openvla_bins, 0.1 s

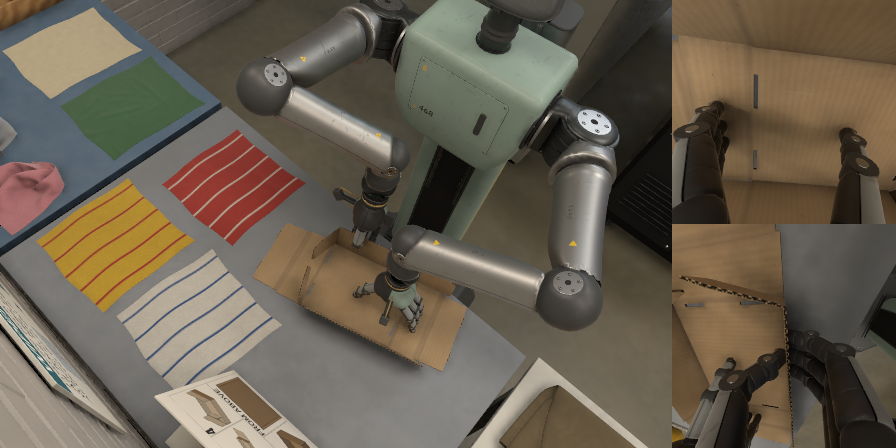R 58 44 1320, -17 65 74, 40 -64 65, 0, tips 0 -4 143, 23 11 146, 0 11 146, -23 10 146. L 119 193 1275, -8 51 85, -91 -39 15, 126, tips 0 76 145, 23 -74 147, 0 -74 147, -23 -74 146. Base. Camera 1202, 8 -50 -86

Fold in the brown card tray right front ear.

128 128 128 128 128 128 0 128 128 128 128 128 128 128 128 128 128 128 128 127 124 120 128 129 128 232 128 128 128 128 128 128 128 128 128 128 128 128 128 128 128
